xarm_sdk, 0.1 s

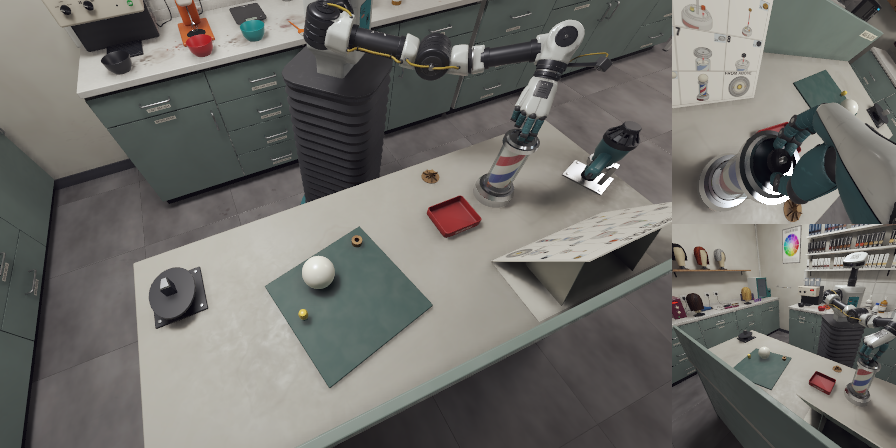R 643 -214 251, 0 0 -100, -3 -100 0, 24, tips 11 26 124, 24 66 125, 6 65 125, -10 42 56, -22 42 51. Base. Camera 503 -1049 841, -28 50 -82, 90 44 -4
arm.set_servo_cartesian([642.7, -213.9, 250.6, 179.9, -0.2, -1.5])
arm.set_gripper_position(216)
arm.move_thumb(10.6, 26.2, 124.2)
arm.move_index(23.8, 65.9, 125.0)
arm.move_middle(6.3, 65.4, 124.8)
arm.move_ring(-9.6, 41.7, 56.5)
arm.move_little(-21.8, 41.9, 51.2)
base.move(0.0, 0.0, 0.0)

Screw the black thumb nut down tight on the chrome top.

arm.set_servo_cartesian([643.7, -214.6, 250.4, 180.0, -0.2, -2.3])
arm.set_gripper_position(270)
arm.move_thumb(12.5, 24.4, 124.1)
arm.move_index(23.8, 69.7, 125.0)
arm.move_middle(6.3, 68.4, 124.8)
arm.move_ring(-9.8, 41.1, 57.1)
arm.move_little(-21.2, 41.1, 51.7)
base.move(0.1, 0.1, 0.0)
